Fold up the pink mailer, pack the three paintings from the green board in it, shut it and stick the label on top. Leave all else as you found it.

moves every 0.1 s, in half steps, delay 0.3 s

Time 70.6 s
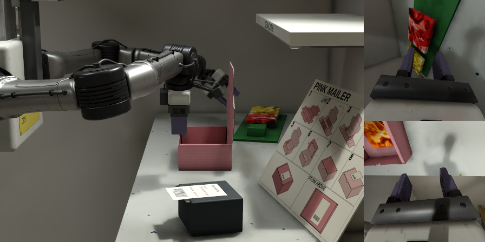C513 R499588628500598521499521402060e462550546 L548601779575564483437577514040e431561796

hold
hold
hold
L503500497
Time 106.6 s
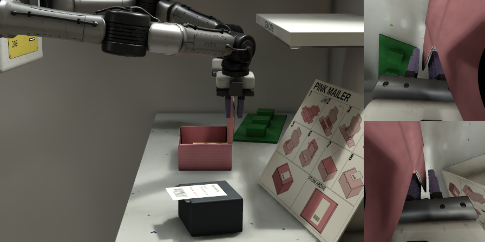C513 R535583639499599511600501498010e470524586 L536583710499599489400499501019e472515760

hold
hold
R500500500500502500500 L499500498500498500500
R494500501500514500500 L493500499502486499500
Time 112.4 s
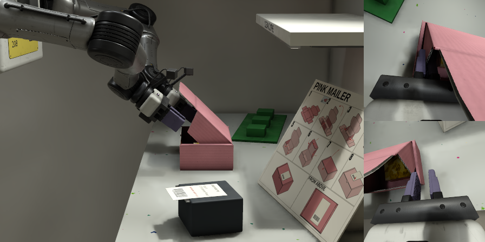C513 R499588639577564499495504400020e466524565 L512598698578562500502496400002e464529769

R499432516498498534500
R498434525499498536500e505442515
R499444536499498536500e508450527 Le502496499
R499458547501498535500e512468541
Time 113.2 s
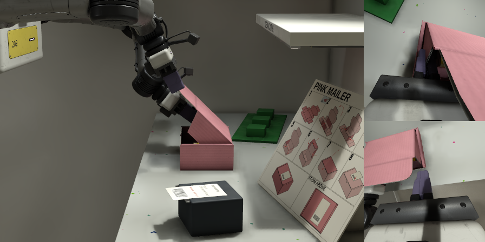C513 R499566647542591500497501400000e467505567 L512598698578562500502497400002e464529769

R501500579501498535500
R500510562501498530500
R494528531500500524500
R494532505500500515500 L499500498499500498518
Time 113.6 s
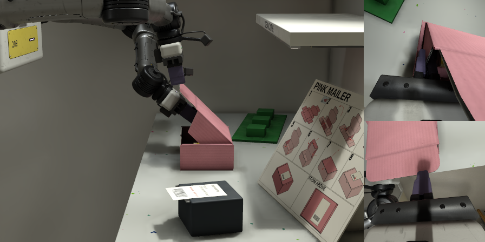C513 R498565663516599500498500400000e471507583 L512598698578562500503497400002e464529769

hold
R502506499500500500500
hold
hold
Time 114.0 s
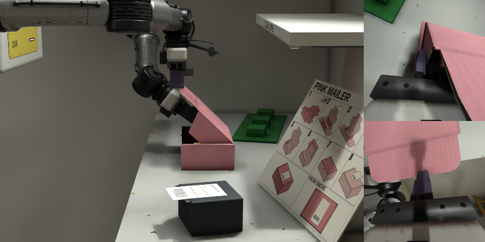C513 R497569669500600500499500400000e472513592 L512598699579562500503497400002e464529769

hold
hold
hold
L484490503
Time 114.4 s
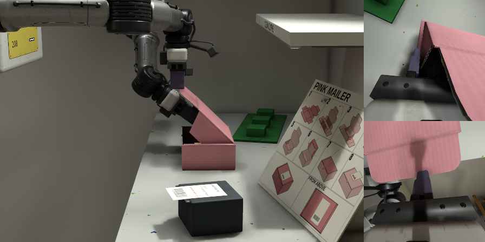C513 R498569669500600500498500400000e472513592 L511598698579562500503497400020e464529769

L456470505
L445462519e477482532
L457470540e465478544
L474482564e448478559
L486490581e432478568
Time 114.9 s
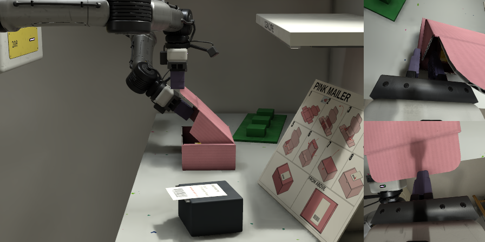C513 R498569669500600500498500400000e472513592 L504593700579562500503496400020e461527773

R488516499 L509490564503504507480e449470552
R469544499 L545484521506514519500e491460513
R455566498 L573478487510520526500e527448483
R455576498 L580474477511522530500e544442467
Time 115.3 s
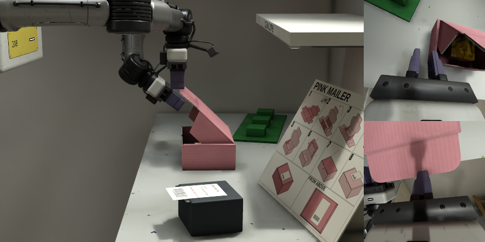C513 R497570669500600500498500400000e472514592 L501589714578563499501497400020e450522785

R462584500e497528497 L574478475511522530500e548444456
R467588500e495546504 L565486468511522530500
R478580499 L556494455511520530500
R484574499 L542506439511520530500e556488430
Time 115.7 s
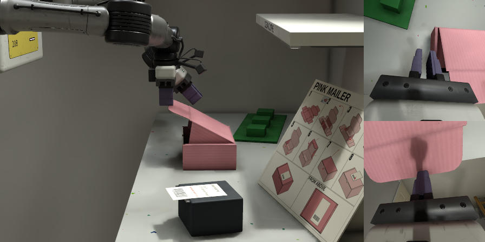C513 R489584669500600500498500400000e471519591 L515585711565576494488503401008e455514781

R493550499 L533514428511522530500e556502424
R496526500 L526520422511522530500e557504413
L527520420511522530500e554502405
L525522420511522530500e546512404
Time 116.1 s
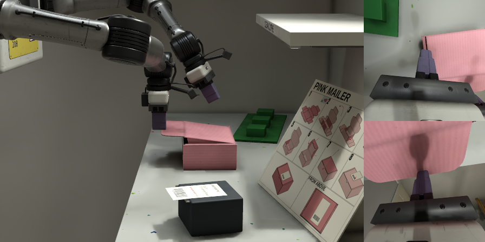C513 R484600669500600500498500400000e470529592 L526585701545589493471507405000e466506768

L526522422511522528500e542522399
L526520422511522528500
L526530431510520526500
L521552449507514521500
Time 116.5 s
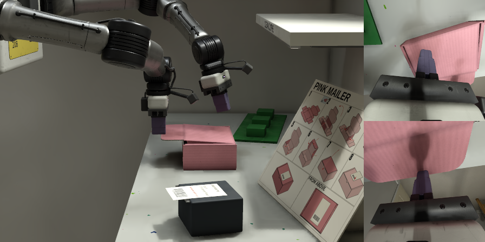C513 R484602669500600500498500400000e470531593 L532590684523597495454507411000e478508748

R500500500 L514550472505508511500
L506526489502504504500
hold
hold
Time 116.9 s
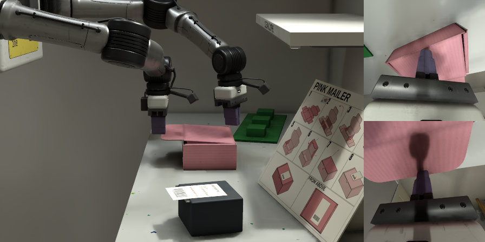C513 R484602669500600500498500400000e470531593 L537599670505600500442503418000e484519725

hold
hold
hold
L503500501
hold
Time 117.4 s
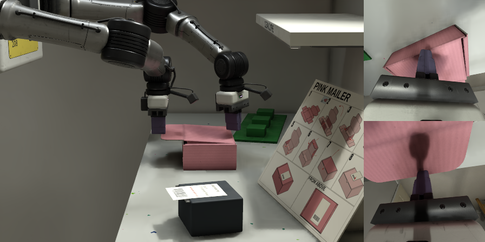C513 R484602669500600500498500400000e470531593 L537599670505600500442503419000e484520724

hold
hold
R511512499500498500500 L507522506500498500500
R518524501500496500500 L514542511500496500500
R513538500500496500500 L510534508500496500500
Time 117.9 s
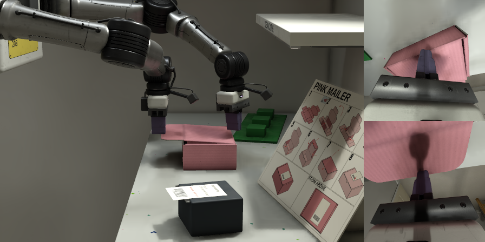C513 R484602669500600500498500400000e470531593 L538599670505600500442503419000e484520724

R504546500
R500558500
R496560500
R495524498 L499508503
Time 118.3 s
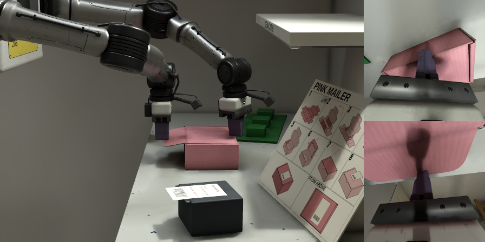C513 R487607669500600500501500400000e469533594 L540604671505600500443502418000e484524722

R502480499e505482498 L497506503
R513454500 L495506502
R522450499 L492506501
R529458500501500493500 Le500494500
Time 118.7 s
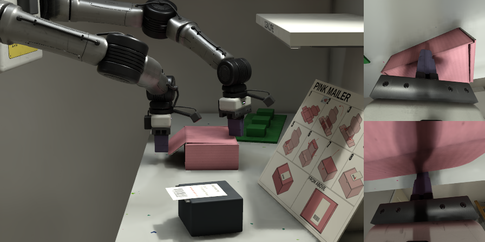C513 R486614669500600500501500400000e468539595 L540604671505600500444503417000e484524722

R535468499500500487500 L492508501
R539480500500502485500
R544488500500502485500 L490510502
R548494500 L490510502
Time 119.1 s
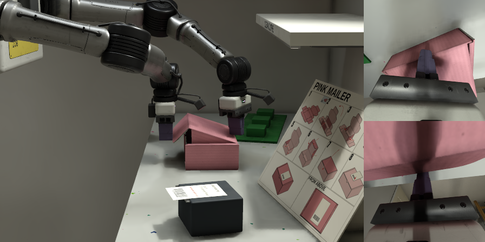C513 R491605669504600500501500400000e469532595 L540603671506600500444503417000e484522723

R550498499
R534504498500500500500
R513510499501500502500 L490508502
R501510497 L494488501
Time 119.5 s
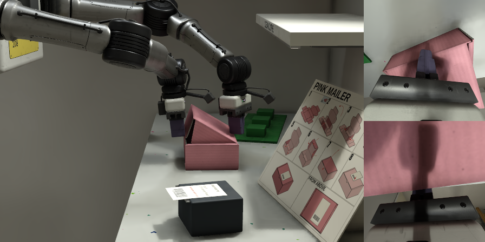C513 R501604670510600500501500400000e470532597 L540602671506600500444503417000e484522723

L494466501
L471458500
L452466500
L456498500
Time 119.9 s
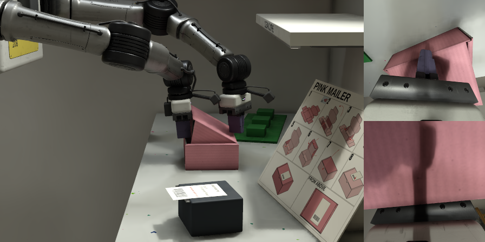C513 R502605669509600500501500400000e469533597 L539599671505600500444503417000e484520724

L475528498e498506505
L488536499e501512493
R499502498 L491534500
R482494499500500491500e504482489 L487540500
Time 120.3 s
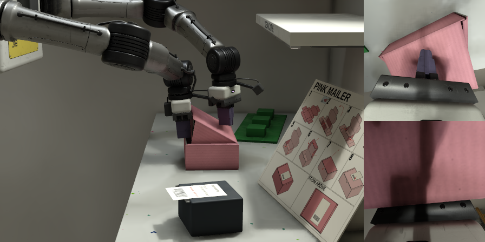C513 R502605669509600500501500400000e469533597 L532597671505600500444503417000e483516729

R461480500501502482500 L485540500
R438466500502502486500 L487538500
R432460500 L491530500
R453478499 L498514501
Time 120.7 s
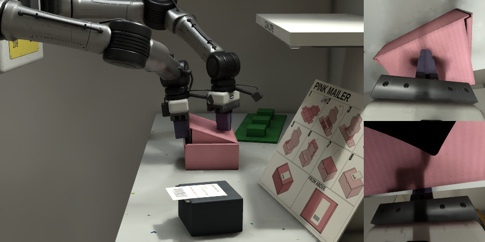C513 R500605669513599499501499400000e470532597 L530601671502600500443501418000e483518728

L498510501
hold
hold
R498500501
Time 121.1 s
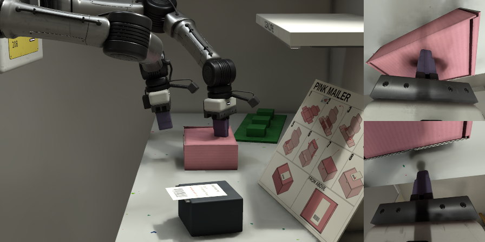C513 R489598669518598500500500400000e471527593 L529605671505600500444503418000e483520728

hold
R498500501
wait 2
R505482472492488493524 L503478503500504500524
R511466442484478485500 L508450507500510500500
R512470424480474480500e502448455 L509446511500520500500
R504484421480474480500e498456452 L504466518501528502500
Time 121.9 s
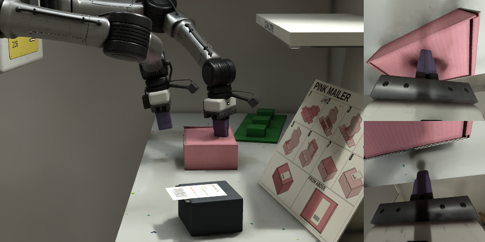C513 R489598669518598500500500400000e470527593 L529605671505600500444503418000e483520729

R496492418481474482500e495462452 L496480524501534502500
R492496416481474482500e493464446 L494486525501536502500
R494496415480476480500e491470451 L496486524501536502500
R495496417480476480500e489472446 L497484523501534502500
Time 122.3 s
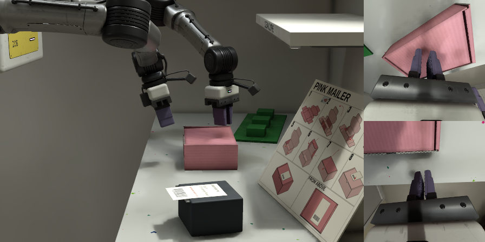C513 R491593655531595492517486402011e471517584 L530595674504600500433503426019e483514732

R493494417480474480500e487472451 L497484523501534502500
R493496417480474480500e485476452 L496486524501536502500
R493496417481474482500e480486441 L494484525501536502500
R494494419483474481500e471504423 L496484524501534502500
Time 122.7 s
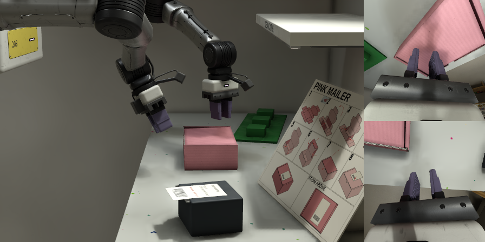C513 R489592635548587486534467412024e468509570 L529592680503600499414502449024e481512739

R494494419482476480500e463528414 L497484521501534502500
R491496418480476480500e455534406 L496484524501536502500
R493496417480474480500 L496484524501536502500
R493496417480474480500 L495488522501532502500
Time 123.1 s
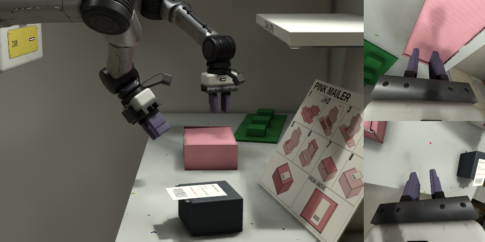C513 R488590617563577486544450425024e462510554 L528589685501600499404501473024e479510744

R494494419480476480500e418540397 L498492514501520502500e495498509
R495494421481476482500e398558386 Le498494501
R490496416481476482500e392540398
R492492420482474480500e390522412
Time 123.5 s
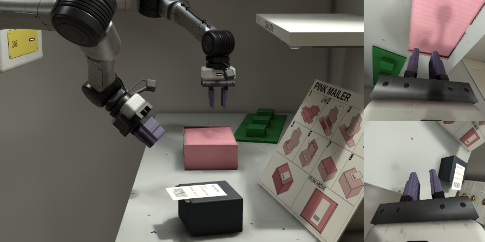C513 R486589600575565489548434443024e449514535 L527585690500600499400500498024e478509748

R492494420482474480500e380522420
R492494420482474480500e376518431
R492496420482474480500e378516445
R491494423482474480500e382512457
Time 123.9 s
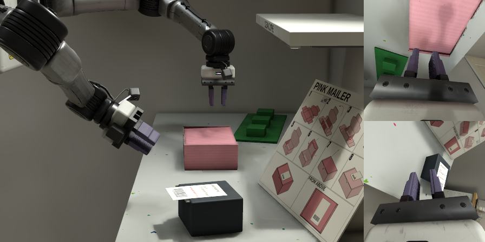C513 R485588585584554494548422459024e431520519 L527585690500600500400500499024e478508748

R490494421480474480500e388502465
R490494421480474480500e401494475
R490494421482474480500
R493498426483476481500
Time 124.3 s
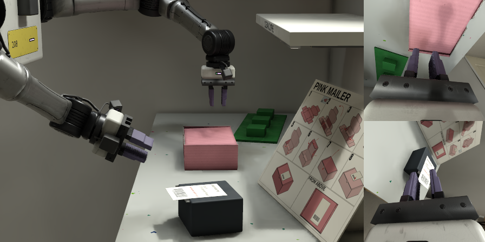C513 R483587568591541505541411480024e405523507 L527585690500600500400500499024e478508748

R505518443484480485500
R517532466491486489500
R517526488496492495500
hold
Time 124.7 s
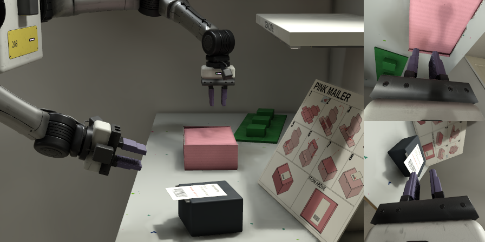C513 R481586551594530518530405500024e387522503 L527585690500600500400500499024e478508748

hold
hold
hold
hold
